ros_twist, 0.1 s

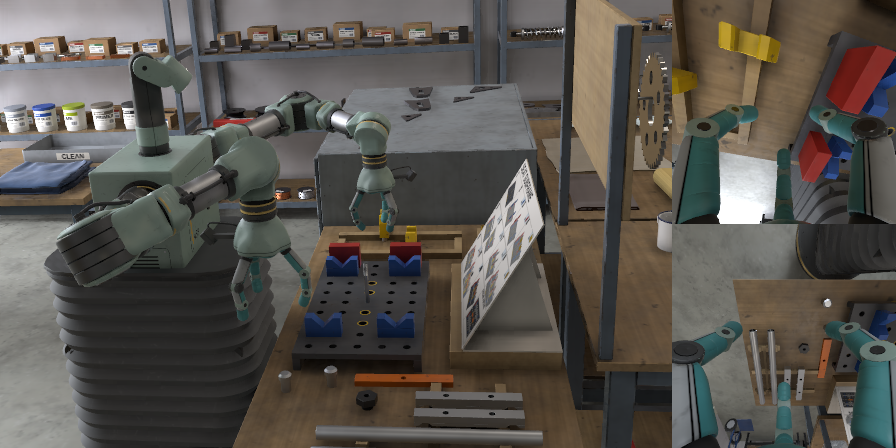R 328 -360 261, 0 0 -100, 50 87 0, 104, tips 0 -60 146, 52 30 147, -52 30 147. L 443 351 123, 2 -2 -100, 71 -70 2, 66, tips 0 41 146, 36 -21 146, -35 -21 146. Base. Camera 659 -1591 867, -15 92 -35, 99 14 -7

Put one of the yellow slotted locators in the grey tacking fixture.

right_twist: {linear: {x: 0.000, y: 0.000, z: 0.000}, angular: {x: 0.00, y: 0.00, z: 0.00}}
right_gripper: {position: 0.104}
right_thumb: {thumb_x: 0.000, thumb_y: 0.000, thumb_z: 0.000}
right_index: {index_x: 0.000, index_y: 0.000, index_z: 0.000}
right_middle: {middle_x: 0.000, middle_y: 0.000, middle_z: 0.000}
left_twist: {linear: {x: 0.063, y: 0.061, z: -0.008}, angular: {x: 0.02, y: 0.00, z: 0.72}}
left_gripper: {position: 0.066}
left_thumb: {thumb_x: 0.000, thumb_y: 0.000, thumb_z: 0.000}
left_index: {index_x: 0.000, index_y: 0.000, index_z: 0.000}
left_middle: {middle_x: 0.000, middle_y: 0.000, middle_z: 0.000}
cmd_vel: {linear: {x: 0.000, y: 0.000}, angular: {z: 0.00}}
